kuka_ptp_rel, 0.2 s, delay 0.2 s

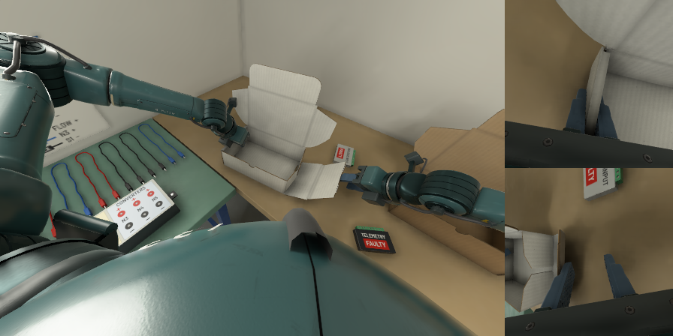R joints 71 71 -92 129 -128 40 80, 430 -179 53, 51 44 -74, -1 -86 -51, 42. L joints 100 42 -123 104 -118 44 61, 541 174 28, 48 -13 -87, -28 -96 0, 9. Torso joints 399. Base. Head 14 52. Camera 102 18 460, 60 15 -78, 24 -97 0

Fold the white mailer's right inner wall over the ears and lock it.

R: PTP_REL {A1 2.29, A2 -6.08, A3 1.30, A4 -1.26, A5 0.55, A6 4.57, A7 3.32}
R: GRIP(41.8)
L: PTP_REL {A1 0.07, A2 0.03, A3 0.01, A4 0.05, A5 0.06, A6 0.04, A7 -0.03}
L: GRIP(7.6)
